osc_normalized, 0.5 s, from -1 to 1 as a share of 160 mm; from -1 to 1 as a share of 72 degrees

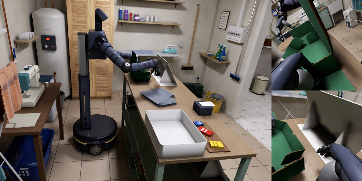R 595 -186 108, -24 32 -91, 80 60 0, 96, tips 15 -13 123, 21 105 125, 4 106 126, -12 107 122, -28 105 102. L 478 139 18, -18 -22 -96, -7 98 -21, 0, tips 18 -41 124, 21 -53 126, 5 -54 125, -13 -47 121, -27 -49 109. Base. Camera 2 -2078 769, 20 90 -40, 98 -19 7

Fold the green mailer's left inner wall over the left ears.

[0.028, 0.275, -0.301, 0.002, 0.071, 0.185, -1.00, 0.000, 0.000, 0.000, 0.000, 0.000, 0.000, 0.000, 0.000, 0.000, 0.000, 0.000, 0.000, 0.000, 0.000, 0.000, 0.000, 0.000, 0.000, 0.000, 0.000, 0.000, 0.99, 0.000, 0.000, 0.000, 0.000, 0.000, 0.000, 0.000, 0.000, 0.000, 0.000, 0.000, 0.000, 0.000, 0.000, 0.000, 0.000, 0.000, 0.000]
